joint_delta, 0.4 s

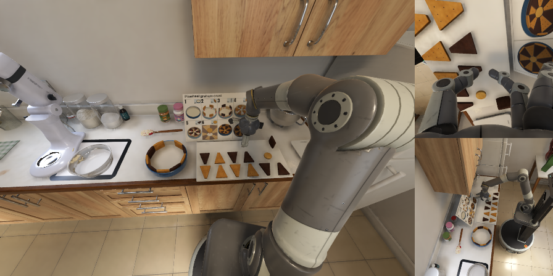R joints 13 19 24 106 -28 64 2, 572 64 106, 4 0 -100, 100 -7 4, 20, tips 0 -23 176, 30 122 159, 0 21 178, -30 125 157. Torso joints 740. Base. Head 11 47. Camera 18 171 695, 67 13 -73, 18 -98 0

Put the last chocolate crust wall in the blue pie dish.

R502548394416502536746500t500501500i500503497m500500500r500500500 B500500500 E500500
